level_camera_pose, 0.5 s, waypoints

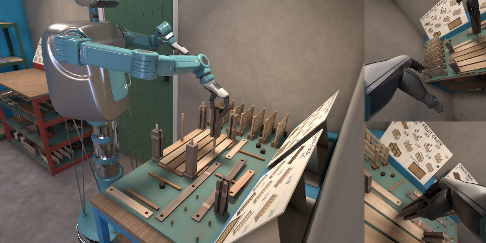R 167 403 967, 0 100 2, 80 1 -60, 24, tips 15 27 124, 21 65 125, 4 66 125. L 2 294 1364, 0 100 0, -99 0 13, 96, tips 15 12 123, 21 -106 124, 4 -106 125. Base. Camera 655, 1 43 91, 100 -2 0
R542601492500600502580501440024t500500500i500500500m500500500 L500573591500600500401500513096t500500500i500500500m500500500 B500500500

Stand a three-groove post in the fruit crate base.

R542622492500600502580501441009t501509498i499493498m500498499
